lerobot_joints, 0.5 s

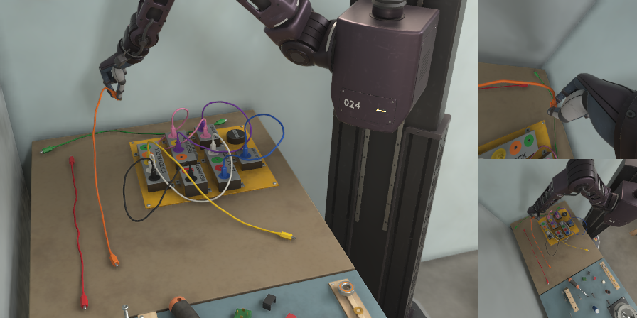R joints 148 26 114 117 -7 -6 -140, 222 -583 187, 1 -1 -100, -5 -100 1, 1, tips 13 29 105, 14 47 106, 5 38 52, -8 36 47, -18 35 42. Torso joints 644. Base. Camera 1192 297 829, -73 -41 -55, -48 88 -1
{"j1.pos": 148.0, "j2.pos": 25.7, "j3.pos": 114.4, "j4.pos": 116.8, "j5.pos": -7.1, "j6.pos": -6.3, "j7.pos": -140.4, "grip.pos": 1, "thumb_x.pos": 13.1, "thumb_y.pos": 29.0, "thumb_z.pos": 104.5, "index_x.pos": 13.6, "index_y.pos": 47.1, "index_z.pos": 106.2, "middle_x.pos": 5.3, "middle_y.pos": 37.7, "middle_z.pos": 52.5, "ring_x.pos": -8.1, "ring_y.pos": 35.7, "ring_z.pos": 46.8, "little_x.pos": -18.3, "little_y.pos": 34.9, "little_z.pos": 42.4, "t1.pos": 644.0, "forward.pos": 0.0, "left.pos": 0.0, "turn_left.pos": 0.0}

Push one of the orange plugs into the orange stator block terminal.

{"j1.pos": 167.9, "j2.pos": 32.0, "j3.pos": 106.3, "j4.pos": 131.0, "j5.pos": -18.9, "j6.pos": -27.9, "j7.pos": -136.3, "grip.pos": 0, "thumb_x.pos": 16.3, "thumb_y.pos": 45.0, "thumb_z.pos": 98.6, "index_x.pos": 16.3, "index_y.pos": 32.1, "index_z.pos": 100.1, "middle_x.pos": 5.3, "middle_y.pos": 37.7, "middle_z.pos": 52.4, "ring_x.pos": -9.0, "ring_y.pos": 35.4, "ring_z.pos": 47.0, "little_x.pos": -17.8, "little_y.pos": 34.1, "little_z.pos": 43.0, "t1.pos": 642.9, "forward.pos": 0.0, "left.pos": 0.0, "turn_left.pos": 0.0}
